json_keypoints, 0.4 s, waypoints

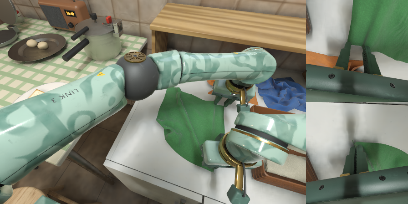R 397 -104 30, 4 2 -100, -26 97 0, 2. L 634 -118 32, 22 0 -98, 0 100 0, 26. Base. Head 19 52. Camera 243 24 450, 58 20 -79, 32 -95 0
{"right": {"points": [391.7, -106.3, 150.3, 399.7, -114.9, 30.4, 394.1, -93.8, 30.5]}, "left": {"points": [607.5, -118.5, 149.1, 634.1, -95.4, 32.2, 634.1, -141.0, 32.0]}, "base": [0.0, 0.0, 0.000], "head": [0.324, 0.905]}

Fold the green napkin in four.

{"right": {"points": [391.5, -106.2, 149.9, 399.6, -115.4, 30.0, 393.6, -93.1, 30.1]}, "left": {"points": [607.6, -121.8, 141.0, 634.5, -99.0, 24.1, 634.5, -144.7, 24.1]}, "base": [0.0, 0.1, 0.000]}
